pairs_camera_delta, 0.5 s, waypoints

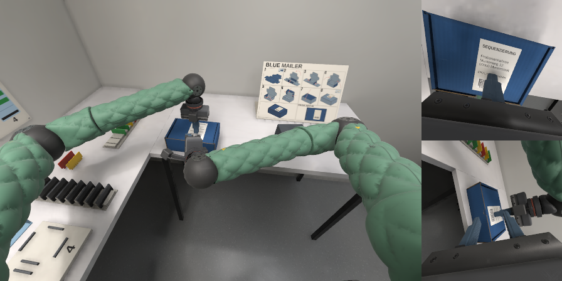R -82 12 632, -27 -32 91, 7 -95 -31, 50. L -65 -46 779, 0 74 68, 99 11 -12, 0. Base. Head -7 42. Camera 1385, 0 -73 -68

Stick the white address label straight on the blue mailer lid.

R: position x=+0 y=+0 z=+2 rotation rx=-0.1 ry=+0.0 rz=+0.0 | L: position x=-3 y=+5 z=-14 rotation rx=-0.2 ry=+0.0 rz=+0.0 | base forward=+0 left=+0 turn_left=+0.0 | head pan=+0.1 tilt=+0.0
